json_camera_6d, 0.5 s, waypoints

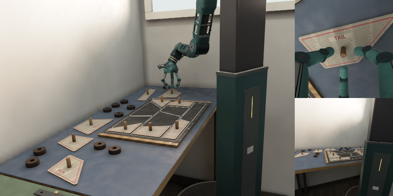R 158 -78 1762, 6 96 27, 94 -15 32, 46, tips 0 -31 152, 27 16 152, -27 16 152. Base. Camera 1287, -6 -96 -27
{"arm": {"position": [0.158, -0.078, 1.762], "rotation": [-0.344, -0.233, 0.910, 0.937, -0.151, 0.315], "gripper": 0.046, "thumb": [0.000, -0.031, 0.152], "index": [0.027, 0.016, 0.152], "middle": [-0.027, 0.016, 0.152]}, "base": [0.000, 0.000, 0.000]}

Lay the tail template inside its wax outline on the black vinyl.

{"arm": {"position": [0.160, -0.052, 1.768], "rotation": [-0.344, -0.233, 0.909, 0.937, -0.151, 0.316], "gripper": 0.006, "thumb": [0.000, -0.012, 0.151], "index": [0.009, 0.005, 0.151], "middle": [-0.009, 0.005, 0.151]}, "base": [0.000, 0.000, 0.000]}
